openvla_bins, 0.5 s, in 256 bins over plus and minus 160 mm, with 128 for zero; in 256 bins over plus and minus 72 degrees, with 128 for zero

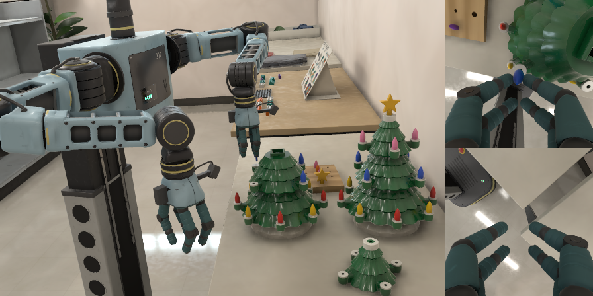R -67 171 859, 9 94 34, 65 20 -73, 27, tips 19 -22 131, 19 21 131, -19 21 130, -19 -21 130. L 76 8 1292, 9 94 34, 12 33 -94, 10, tips 18 12 131, 19 -14 131, -19 -9 129, -19 10 129. Base. Camera 1406, -9 -94 -33

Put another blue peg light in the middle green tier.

128 128 128 128 128 128 63 128 128 128 128 128 128 128 128 128 128 128 128 128 128 129 128 128 128 0 128 128 128 128 128 128 128 128 128 128 128 128 128 128 128
